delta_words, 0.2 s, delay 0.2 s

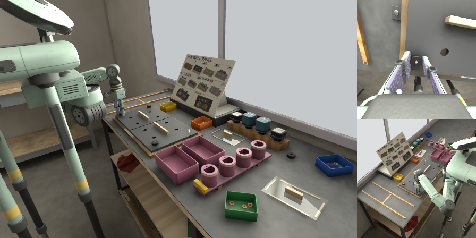R -373 466 1161, 0 100 0, 67 0 -74, 27. Base. Camera 514, -3 42 91, 100 7 0

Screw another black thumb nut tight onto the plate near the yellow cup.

R right 0 tipaway 0 open 12
